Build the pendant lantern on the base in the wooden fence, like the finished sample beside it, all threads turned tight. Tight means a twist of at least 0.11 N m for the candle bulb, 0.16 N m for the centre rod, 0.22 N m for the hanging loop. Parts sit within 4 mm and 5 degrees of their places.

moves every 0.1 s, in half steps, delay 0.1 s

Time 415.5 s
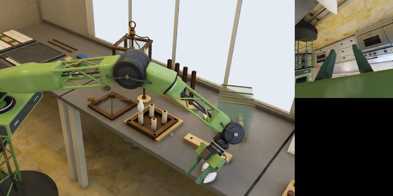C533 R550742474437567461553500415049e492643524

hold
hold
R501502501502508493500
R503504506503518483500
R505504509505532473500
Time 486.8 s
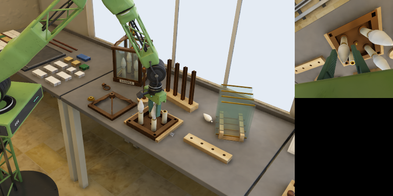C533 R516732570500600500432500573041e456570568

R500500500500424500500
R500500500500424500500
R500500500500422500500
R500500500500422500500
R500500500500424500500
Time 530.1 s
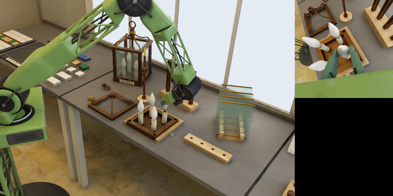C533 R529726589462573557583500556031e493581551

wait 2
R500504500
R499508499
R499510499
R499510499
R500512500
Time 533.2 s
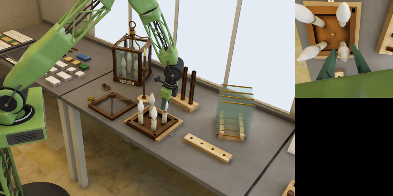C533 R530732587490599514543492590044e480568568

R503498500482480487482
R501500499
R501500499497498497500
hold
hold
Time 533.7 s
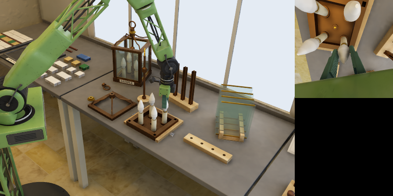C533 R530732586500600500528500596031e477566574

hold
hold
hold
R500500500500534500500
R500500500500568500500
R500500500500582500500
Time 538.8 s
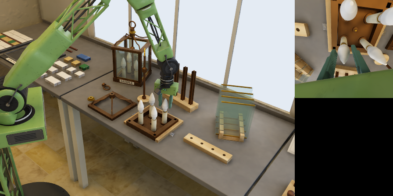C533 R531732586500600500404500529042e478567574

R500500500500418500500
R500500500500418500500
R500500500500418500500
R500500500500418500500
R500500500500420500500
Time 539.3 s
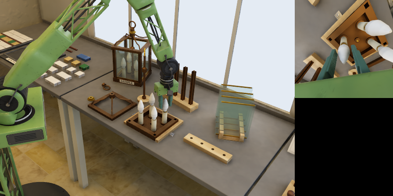C533 R531732586500600500411500454042e478567574

R500500500500420500500
R500500500500418500500
R500500500500418500500
R500500500500418500500
R500500500500418500500
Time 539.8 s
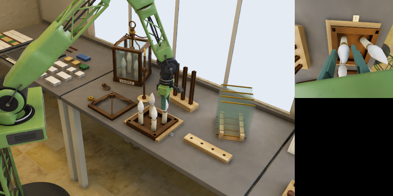C533 R530732586500600500467500406042e478567574

R500500500500418500500
R500500500500418500500
R500500500500418500500
R500500500500420500500
R500500500500420500500
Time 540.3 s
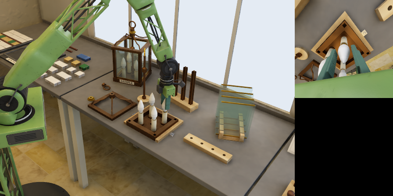C533 R530732586500600500542500409042e478567574

R500500500500418500500
R500500500500418500500
R500500500500418500500
R500500500500418500500
R500500500500418500500
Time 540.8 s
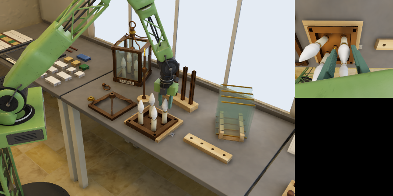C533 R530732586500600500593500463042e478567574

R500500500500418500500
R500500500500418500500
R500500500499418499500
R500500500499420499500
R500500500500424500485
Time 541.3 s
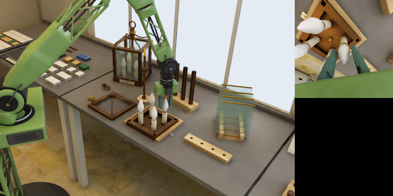C533 R530732586500600500593500537042e478567574

R500500500500452500500
hold
R500498500500498500500
R500498500500506500500
R500498500500534500495
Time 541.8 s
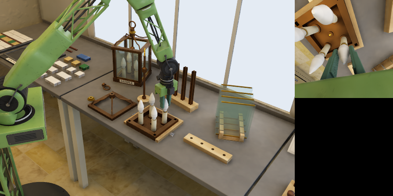C533 R531732586500600500579500562031e478567574

R500498500500564500500
R500498500500580500500
R500498500500582500500
R500498500500582500500
R500498500500582500500
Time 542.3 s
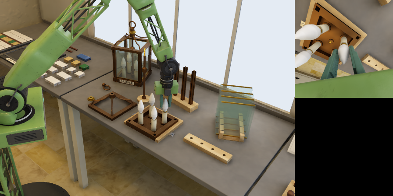C533 R531732586500600500600500505030e478567574

R500498500500582500500
R500498500500582500500
R500498500500582500500
R500498500500582500500
R500498500500582500500
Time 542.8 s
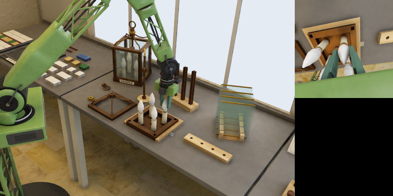C533 R531732586500600500575500434030e478567574

R500498500500582500500
R500498500500582500500
R500498500500580500500
R500498500500580500500
R500498500500582500500
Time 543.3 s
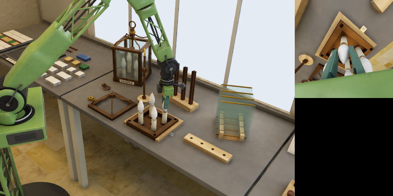C533 R531732586500600500510500400030e478567574

R500498500500582500500
R500498500500582500500
R500498500500582500500
R500498500500582500500
R500498500500582500500
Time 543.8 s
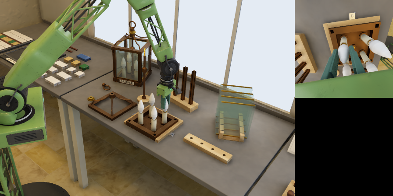C533 R531733586500600500438500422030e478567574

R500498500500582500500
R500498500500582500500
R500498500500582500500
R500498500500582500500
R500498500500582500500
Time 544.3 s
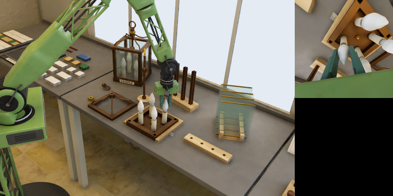C533 R531733586500600500401500486030e478567574

R500498500500582500500
R500498500500582500500
R500498500500582500500
R500498500500580500500
R500498500500580500500
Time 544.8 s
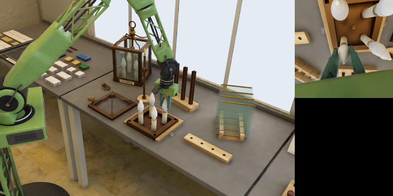C533 R531733586500600500419500558030e478567574

R500498500500576500511
R500498500500548500500
R500498500500518500500
hold
hold
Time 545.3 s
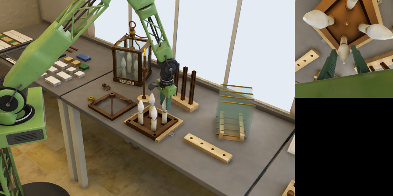C533 R531732586500600500452500588041e478567574

hold
R500500500500466500500
R500500500500432500500
R500500500500418500500
R500500500500418500500
R500500500500420500500
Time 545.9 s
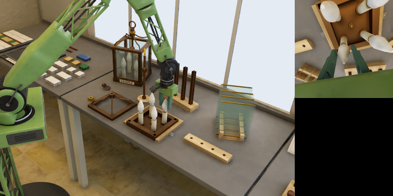C533 R531732586500600500421500562041e478567574

R500500500500420500500
R500500500500418500500
R500500500500418500500
R500500500500418500500
R500500500500418500500
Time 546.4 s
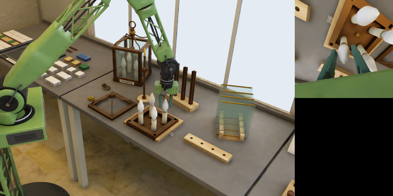C533 R531732586500600500400500491041e478567574

R500500500500418500500
R500500500500418500500
R500500500500418500500
R500500500500418500500
R500500500500420500500
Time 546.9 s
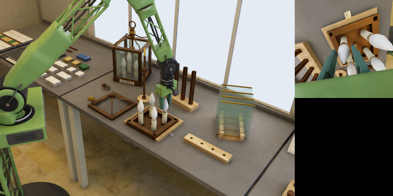C533 R531732586500600500435500424041e478567574

R500500500500420500500
R500500500500418500500
R500500500500418500500
R500500500500418500500
R500500500500418500500
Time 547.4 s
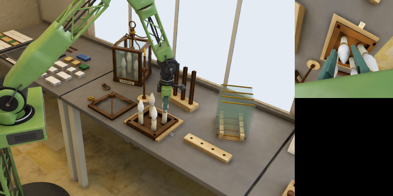C533 R531732586500600500504500400041e478567574

R500500500500418500500
R500500500500418500500
R500500500500418500500
R500500500500420500500
R500500500500420500500
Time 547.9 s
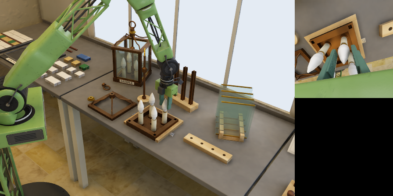C533 R531732586500600500572500431041e478567574

R500500500500418500500
R500500500500418500500
R500500500500418500500
R500500500500418500500
R500500500500418500500
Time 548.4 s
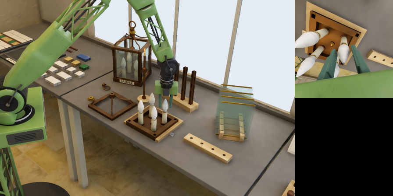C533 R531732586500600500600500500041e478567574

R500500500500418500500
R500500500500424500485
R500500500500452500500
hold
hold
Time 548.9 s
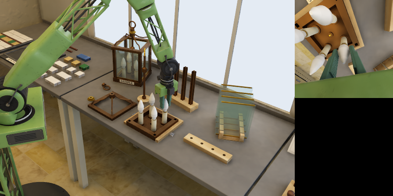C533 R531732586499600500579500561031e478567574

R500500500500506500500
R500500500500534500495
R500500500500564500500
R500500500500580500500
R500500500500582500500
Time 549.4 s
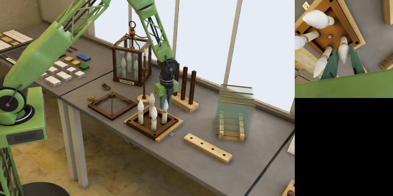C533 R531733586500600500591500542030e478567574

R500500500500582500500
R500500500500582500500
R500500500500582500500
R500500500500582500500
R500500500500582500500
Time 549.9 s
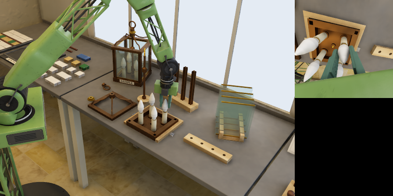C533 R531733586500600500594500467030e478567574

R500500500500582500500
R500500500500582500500
R500500500500582500500
R500500500500580500500
R500500500500580500500
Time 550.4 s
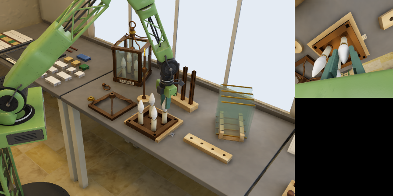C533 R531733586500600500545500411030e478567574

R500500500500582500500
R500500500500582500500
R500500500500582500500
R500500500500582500500
R500500500500582500500
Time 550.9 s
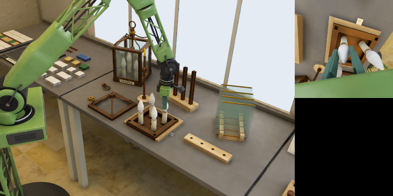C533 R531733586500600500472500404030e478567574

R500500500500582500500
R500500500500582500500
R500500500500582500500
R500500500500582500500
R500500500500582500500
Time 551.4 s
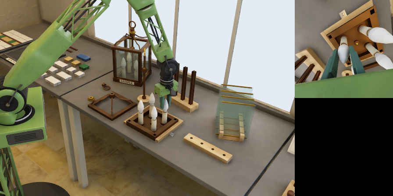C533 R531733586500600500413500450030e478567574

R500500500500582500500
R500500500500582500500
R500500500500582500500
R500500500500582500500
R500500500500580500500
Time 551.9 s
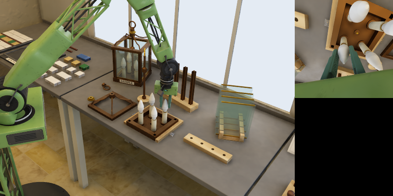C533 R531733586500600500403500524030e478567574

R500500500500580500500
R500500500500582500500
R500500500500578500511
R500500500500548500500
hold
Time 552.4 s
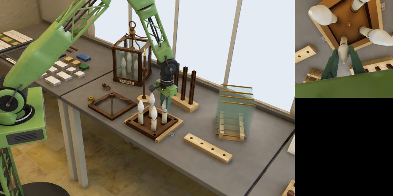C533 R531733586500600500445500584032e478567574

R500500500500502500500
hold
hold
R500500500500466500500
R500500500500432500500
R500500500500420500500
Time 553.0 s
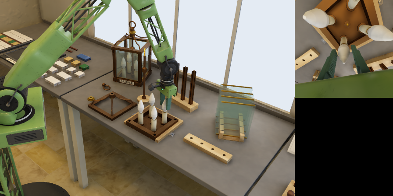C533 R531733586500600500444500583041e478567574

R500500500500418500500
R500500500500418500500
R500500500500418500500
R500500500500418500500
R500500500500418500500
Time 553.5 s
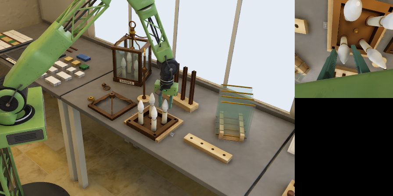C533 R531733586500600500402500521041e478567574

R500500500500418500500
R500500500500420500500
R500500500500420500500
R500500500500418500500
R500498500500418500500
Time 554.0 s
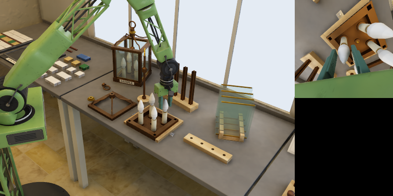C533 R531733586500600500415500448041e478567574

R500498500500418500500
R500500500500418500500
R500502500500418500500
R500500500500418500500
R500500500500418500500
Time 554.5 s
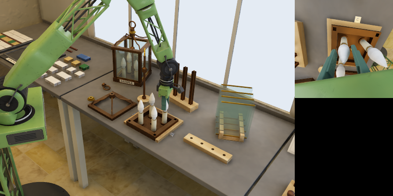C533 R531733586500600500475500403041e478567574

R500500500500420500500
R500500500500420500500
R500500500500418500500
R500500500500418500500
R500500500500418500500
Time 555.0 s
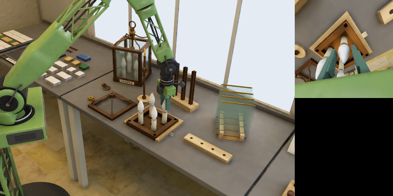C533 R530733586500600500548500412041e478567574

R500500500500418500500
R500500500499418499500
R500500500499418499500
R500500500500418500500
R500500500500418500500
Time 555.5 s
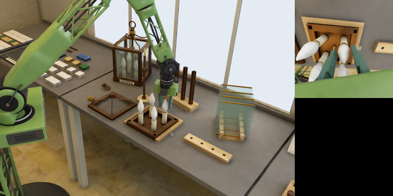C533 R530733586500600500595500470041e478567574

R500500500500420500500
R500500500500420500500
R500500500500418500500
R500500500500424500485
R500500500500452500500
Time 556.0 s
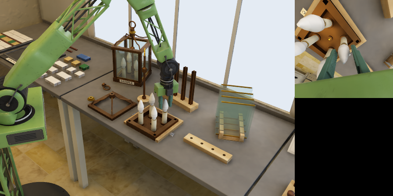C533 R531733586500600500590500544041e478567574

R500500500500482500500
hold
R500500500500506500500
R500500500500534500495
R500500500500564500500
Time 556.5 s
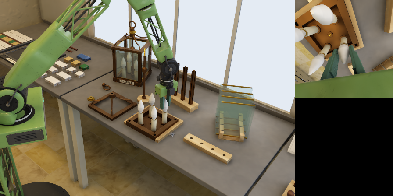C533 R530733586500600500579500561030e478567574

R500500500500580500500
R500500500500582500500
R500500500500582500500
R500500500500582500500
R500500500500582500500
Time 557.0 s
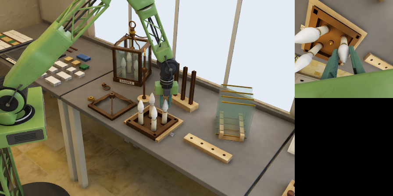C533 R531733586500600500600500497030e478567574

R500500500500582500500
R500500500500582500500
R500500500500582500500
R500500500500582500500
R500500500500582500500
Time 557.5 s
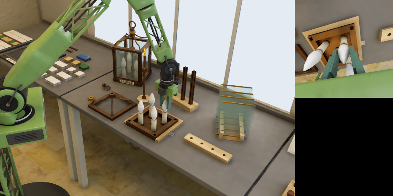C533 R531733586500600500570500429030e478567574

R500500500500582500500
R500500500500582500500
R500500500500582500500
R500500500500580500500
R500500500500580500500
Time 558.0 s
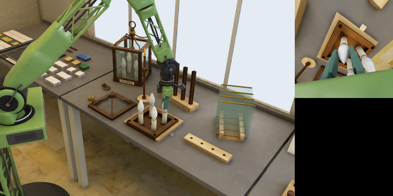C533 R531733586500600500501500400030e478567574

R500500500500582500500
R500500500500582500500
R500500500500582500500
R500500500500582500500
R500500500500582500500
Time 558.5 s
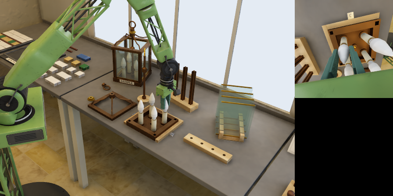C533 R531733586500600500432500426030e478567574

R499500501500582500500
R500500500501582499500
R500500500501582499500
R500500500500582500500
R500500500500582500500
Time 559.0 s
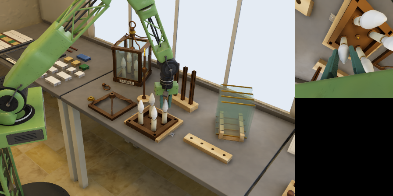C533 R531733586500600500400500494030e478567574

R500500500500582500500
R500500500500584500500
R500500500500584500500
R500500500500586500500
R500500500500580500500
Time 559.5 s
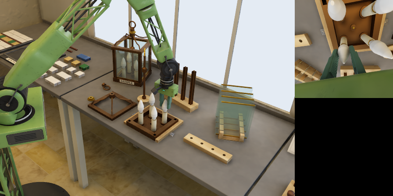C533 R530733586500600500422500563031e478567574

R500500500500552500500
hold
R500500500500506500500
hold
hold
